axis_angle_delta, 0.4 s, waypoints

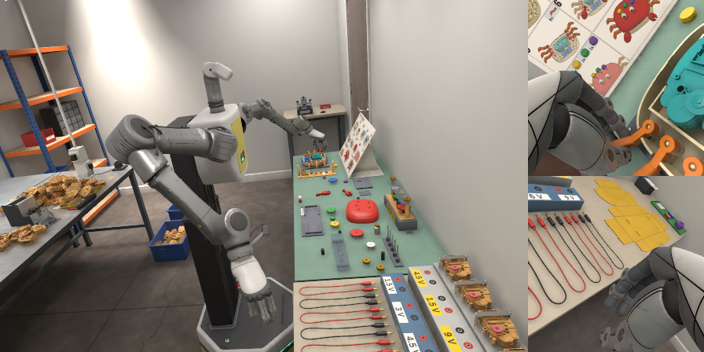R 250 -738 170, 0 0 -100, 43 -90 0, 22, tips 15 31 134, 26 70 136, 7 70 135, -11 43 71. L 499 788 45, 6 16 -98, -96 29 -1, 6, tips 16 -37 134, 26 -59 135, 7 -59 135, -12 -46 60. Base. Camera 394 -1376 807, -13 91 -38, 99 8 -15

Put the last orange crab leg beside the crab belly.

right position: 0.0 0.0 0.0; gripper: 2.3; thumb: 0.0 0.0 0.0; index: 0.0 0.0 0.0; ring: 0.0 0.1 -0.1
left position: 0.0 0.0 -0.2; rotation: -0.98 0.18 0.00 0.5; gripper: 0.0; thumb: 0.0 -1.6 -0.5; index: -0.1 0.7 -0.3; middle: -0.1 0.7 -0.4
base: 0.0 0.0 0.0
